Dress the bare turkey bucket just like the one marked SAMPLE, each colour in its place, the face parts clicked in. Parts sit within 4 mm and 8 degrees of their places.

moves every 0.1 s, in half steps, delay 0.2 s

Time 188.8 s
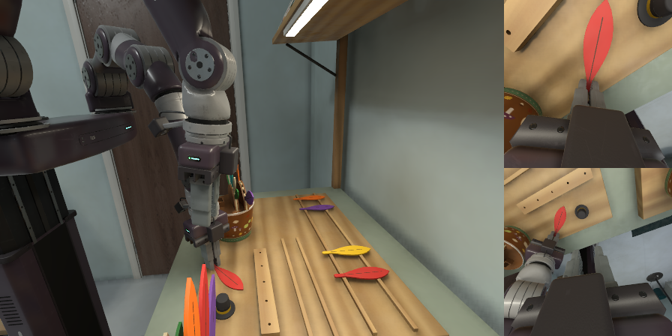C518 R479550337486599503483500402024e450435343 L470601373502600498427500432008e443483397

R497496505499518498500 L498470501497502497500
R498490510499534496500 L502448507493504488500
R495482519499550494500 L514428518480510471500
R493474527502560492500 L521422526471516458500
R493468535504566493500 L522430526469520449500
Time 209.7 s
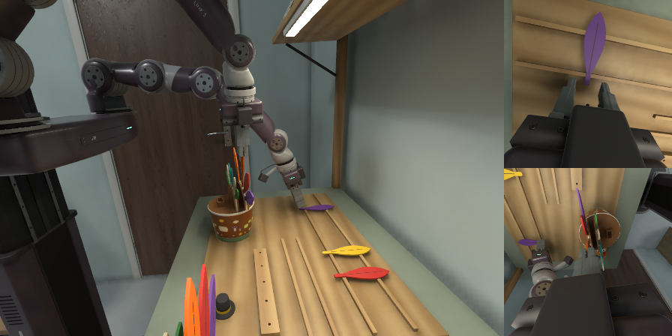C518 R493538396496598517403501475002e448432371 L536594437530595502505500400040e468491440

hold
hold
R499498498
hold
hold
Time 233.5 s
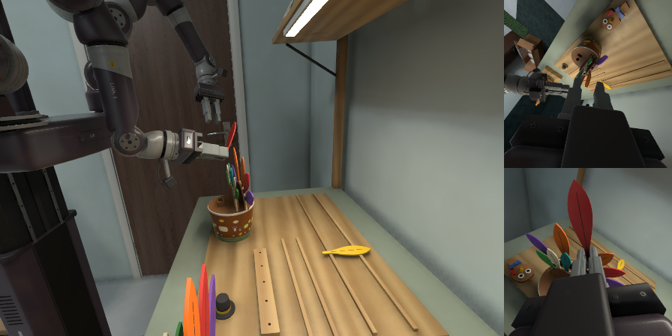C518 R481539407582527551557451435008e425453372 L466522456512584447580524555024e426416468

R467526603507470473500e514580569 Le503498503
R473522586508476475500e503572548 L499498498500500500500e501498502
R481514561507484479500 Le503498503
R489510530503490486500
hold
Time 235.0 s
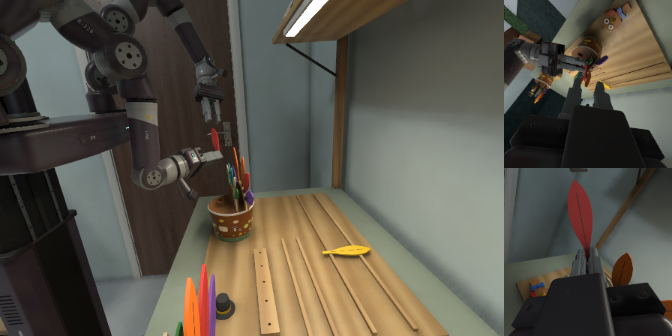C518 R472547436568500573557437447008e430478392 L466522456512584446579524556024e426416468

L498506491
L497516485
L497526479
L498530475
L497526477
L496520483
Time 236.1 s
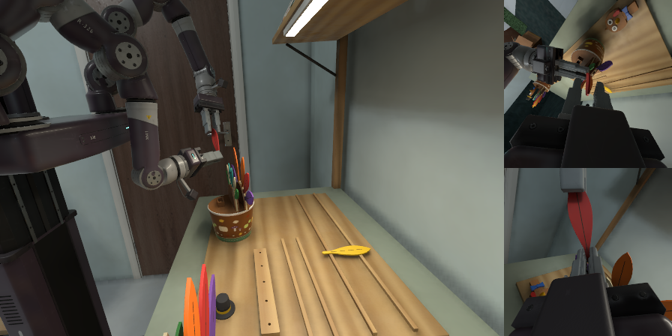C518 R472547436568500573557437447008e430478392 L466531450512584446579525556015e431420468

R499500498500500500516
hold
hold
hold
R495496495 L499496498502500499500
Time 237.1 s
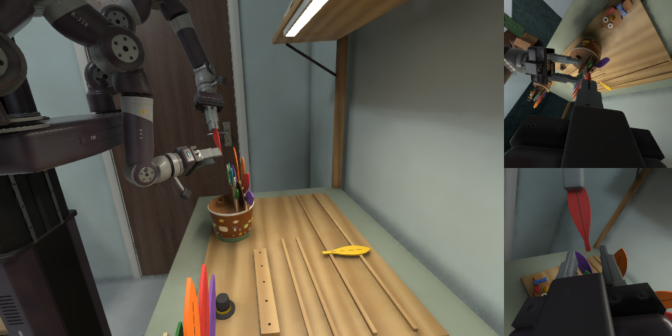C518 R470545431569506572560440447040e429475391 L467529452514584448582519553002e429419467

R582456434496530534500 L557558442512536478500
R594468436497532530500 L539552452508526485500
R597480441497532528500 L517538465504514493500
R600492446498532526500 L502520482
R602500447500530525500
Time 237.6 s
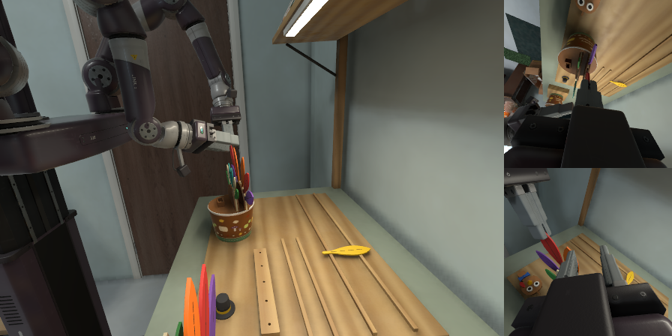C518 R489534414579531553561456434040e432449379 L481542439511587453596502526002e443429460

R602508447501528523500
R604514447501528523500
R601522449503528523500
R598528452503526523500
R596534453503524523500
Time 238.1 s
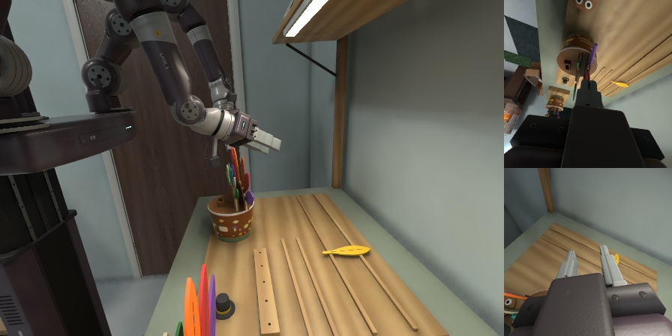C518 R516536401581549533551469420040e441445372 L481544438512587453597501526002e445431459

R592538452503522523500
R590546452504522524500
R586552453504522526500
R579562453504524526500
R571570454505524528500
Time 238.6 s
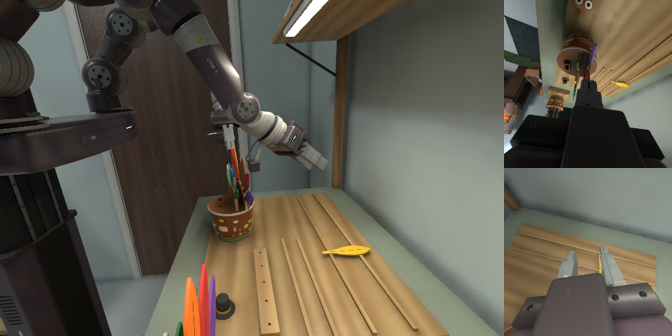C518 R542548388573565519539483409040e455454368 L481544438512587453597501526002e445431459

R555584454505524530500
R531596456505524532500
R493602461505524532500
R457600473505522532500
R430588485503520532500
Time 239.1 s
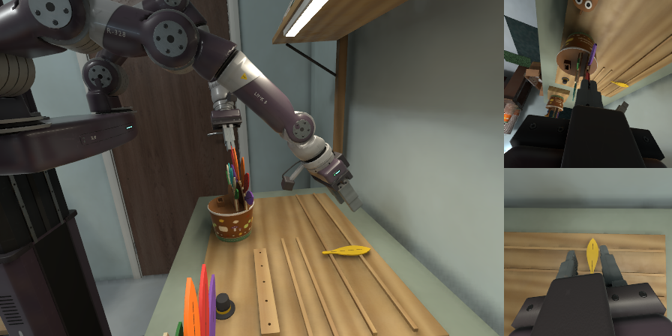C518 R556570377555583508521495402040e468478365 L481544438512587453597501526002e445431459

R417574494501518529500
R436558499499514522500
R467546502498508516500
R489524502
hold
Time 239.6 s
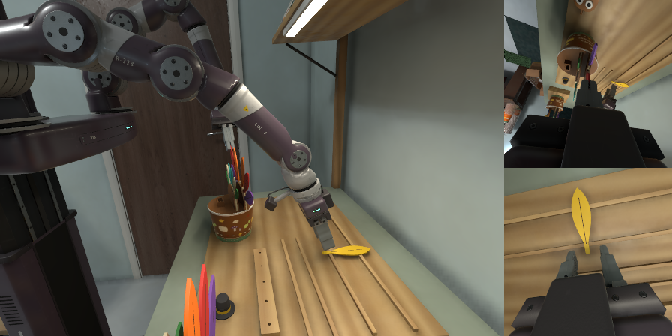C518 R541591375533594502506500400040e468491365 L481544438512587453597501526002e445431459

R498498500500500500500
hold
hold
R498496500
hold
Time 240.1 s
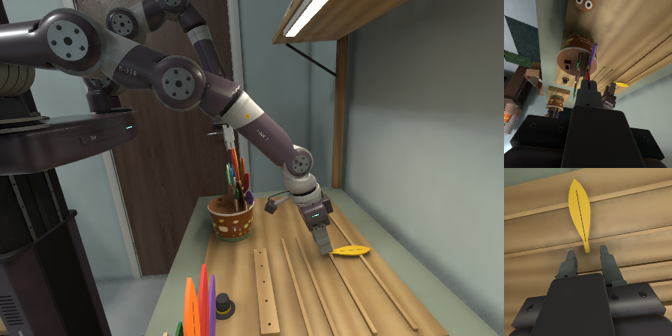C518 R540593375531595502505500400040e468495365 L481544438512587453597501526002e445431459

L499502498500500498509
R500498500 L499506498499500498500
R500500500 L500508500
R502502500 L500506498
R502504500 L499506496
R500504500
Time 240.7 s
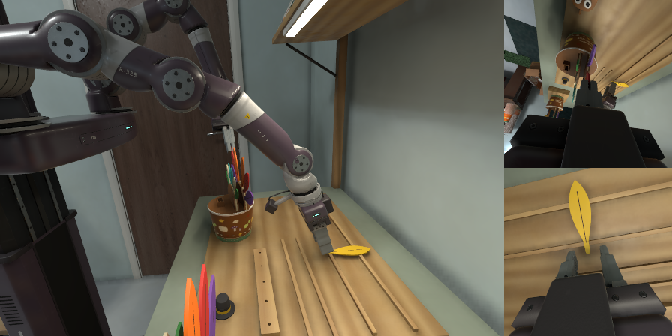C518 R541594375531595502505500400040e468496365 L481545438513587452597500526003e446432459

R500504500 L500500498
R500504500500502500500
R502504500 L500500498
R502504500 L501502496
R500506500 L499504494
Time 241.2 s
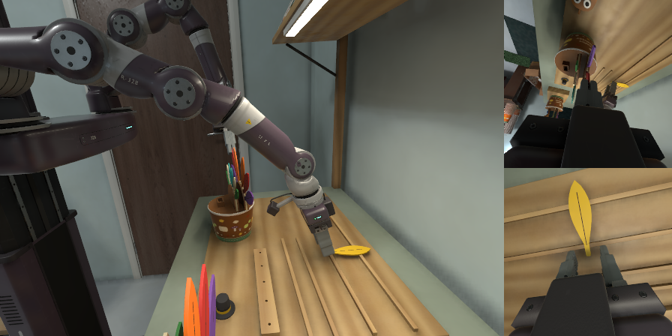C518 R542595375531595501504500400040e468499365 L482546437512587452597500526003e446433459

R500506500 L498504493
R500504500 L498506493
R498506500 L498506491
R500504498 L498506491
R500504498 L498506493
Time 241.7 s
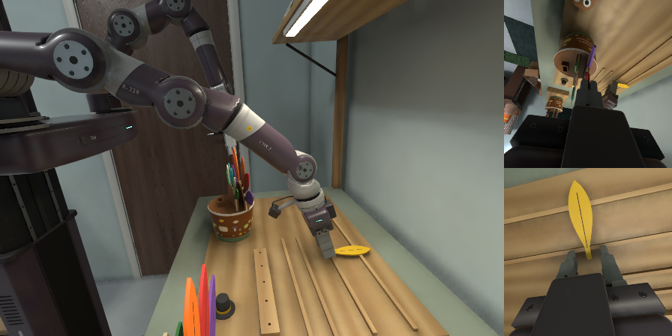C518 R542597376531595501504500400040e468503365 L482548436513587452597500526003e447434458

R498504500 L499506494
R498502500 L499504496
R498502500 L499502496
hold
hold
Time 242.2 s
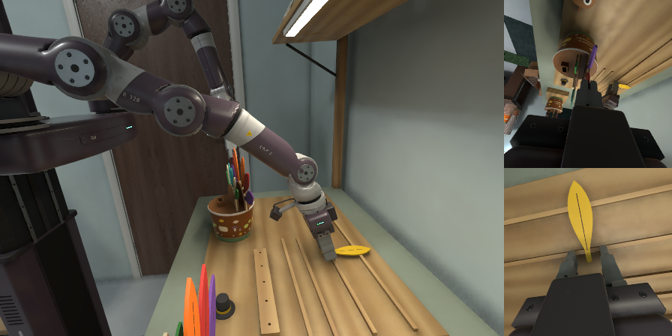C518 R543599375531595501504500400040e467506365 L482550435513587452597500526003e448435458

hold
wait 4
R497496497
hold
hold
R496498499
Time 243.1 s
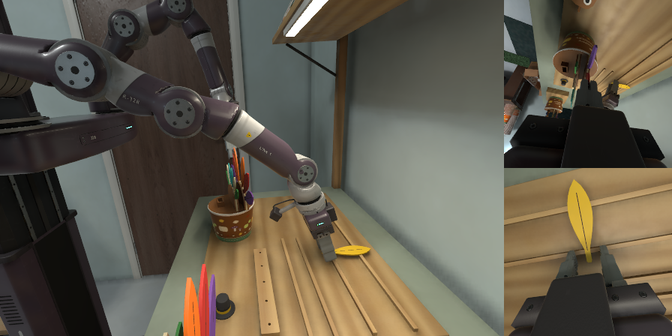C518 R543599375531595501504500400040e467507365 L482550435513587452597500526003e449436457

R498498500500500500460 L499500498500502500510
L499500498500502500507
hold
R496496499
R496490499 L496494501
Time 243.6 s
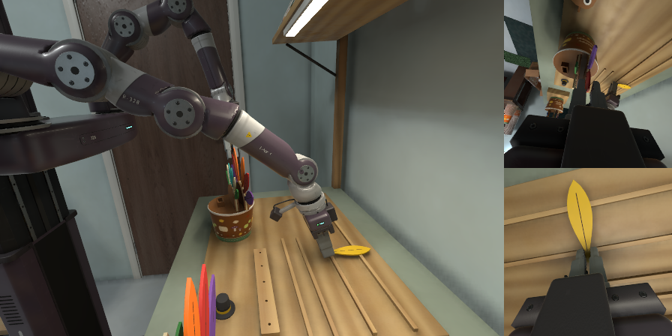C518 R543599375531595501504500400008e467507365 L482550434512587452597500525009e449436457

R496472499500498498500 L493476513
R497448503501498496500 L492458523501504496515
R498420516505496489500 L490454524505522489500
R498400526506492483500 L490458522509540480500
R497392530506490483500 L491466520512550476500
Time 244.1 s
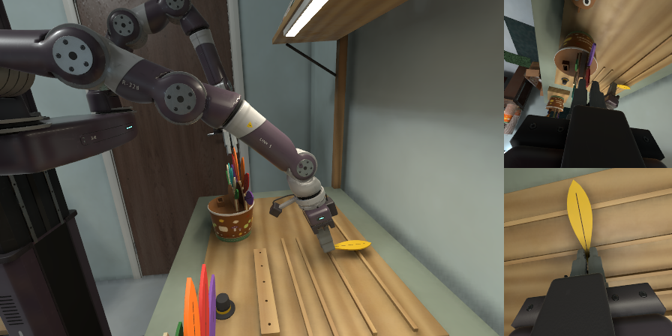C518 R543594376533595502505500400008e468499365 L482545437513587452597499524009e446432459

R492392531506492485500 L490472516512556474500
R488392532504492484500 L492476515512558474500
R482394531504490483500 L492480515512558476500
R474394529505490481500 L492480515512558476500
R464398528505492481500 L491480512512558476500
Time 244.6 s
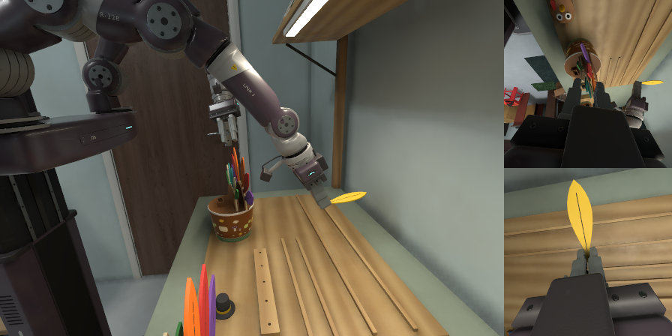C518 R542566384547588509513504401008e464469368 L480537442511589455595477478024e439426460

R452402527503492478500e453406507 L491480512512558476500e490494498
R442408525504490476500 L491482512510558478500
R430418524506490475500 L491482512510560478500
R418434523506488475500 L491484512510560478500
R408452523507486473500 L491484512509558480500
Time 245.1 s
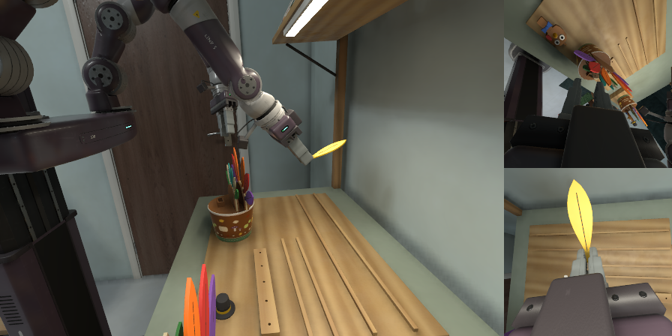C518 R532540391563576517522504403008e451443369 L478532446508591459562464431024e435422459

R402468523509486471500 L493484513509560480500
R399488527509484471500 L493484511507560479500
R399504533509480471500 L493486511507560481500
R402518538511478472500 L493486511506560483500
R407530543513478472500 L494486509506560483500
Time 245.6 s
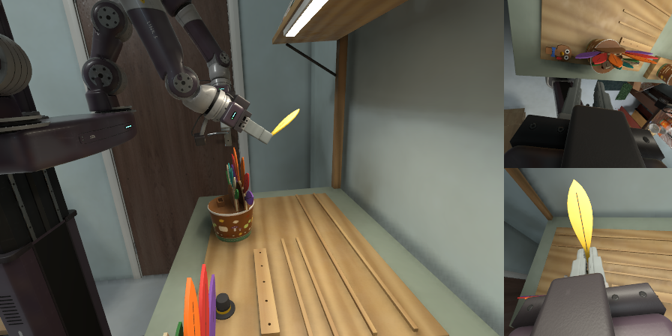C518 R507528398577556530534503406008e435433369 L476528450504593463507463408024e432420459

R413540551512476474500e513576546 L494488509504560483500
R419548561512474474500 L494490507504558483500
R430552569514472475500 L495494505503548486500
R436552577514470477500 L496494501502534492500
R445554583513472479500 L496498499501516496500
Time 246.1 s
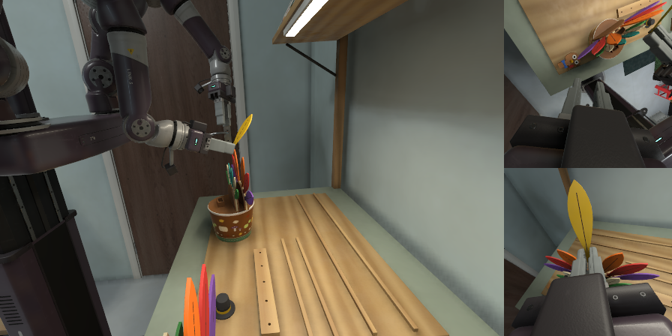C518 R484537410580534550553501415008e434449380 L475525453500594466451470418024e430420459

R456552588515474479500
R467548593517476481500
R478544591515478481500 L499498498500500500500
R488532573514484483500
R494520550514490487500
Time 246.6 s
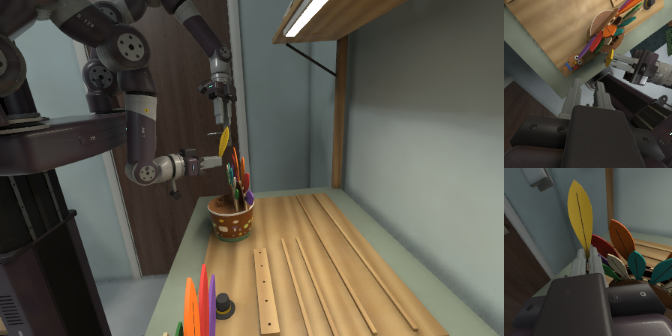C518 R472551433570509571571499430008e432477394 L475525453498594467438473427024e430420459

R496508524508494494500
hold
hold
hold
hold
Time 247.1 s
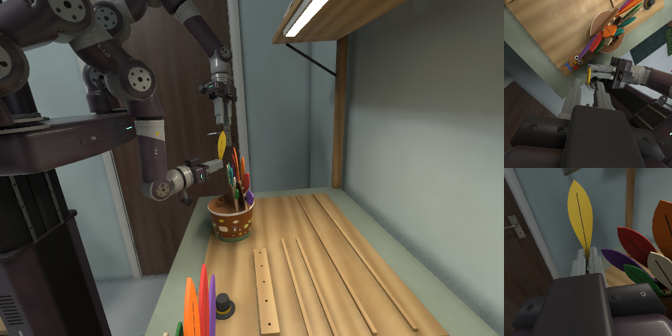C518 R470555445564496577577498436008e430489398 L475525453498594467438473427024e430420459

R500500500
hold
hold
hold
L495508495
L494518492
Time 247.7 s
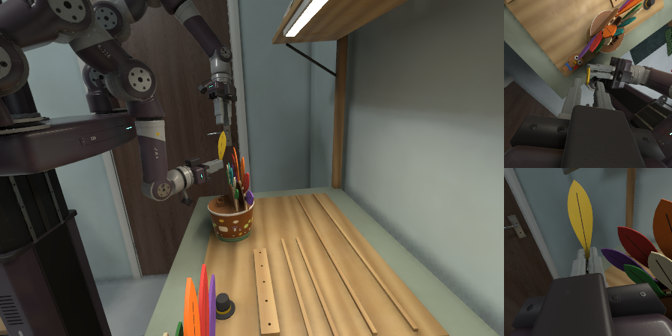C518 R471556445564496577577498436008e430490398 L475525453498594467438473427024e430420459

L493530488
L491536485501500502500
L491534485
L492524490
L493512494
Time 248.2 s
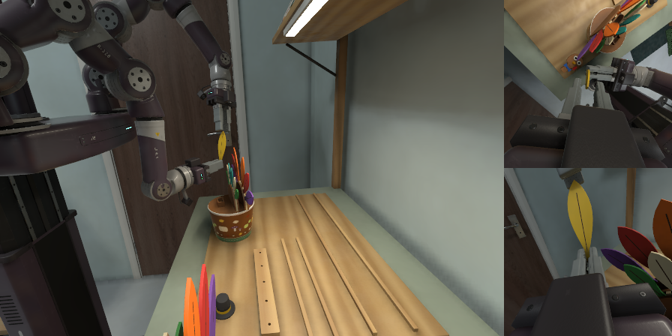C518 R471556445564496577577498436008e430490398 L474531451497594467438472427024e433423459

L497504497500500500476
hold
hold
hold
R499498498500500500516
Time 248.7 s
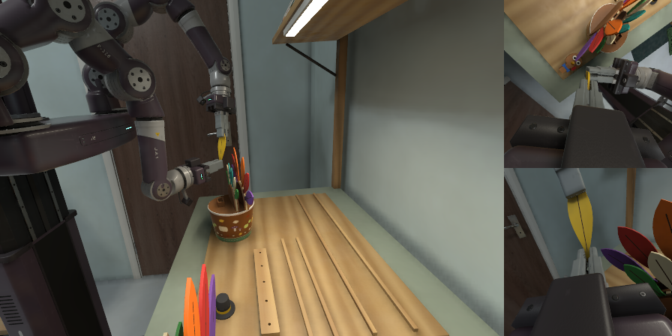C518 R471556445564496577577498436008e430490398 L473535450497594467438472427002e435424459

hold
hold
hold
R497500495 L497496495500500498500
R486500480496500501500 L496484493503504497500
R479498460490502508500 L492470484503510497500
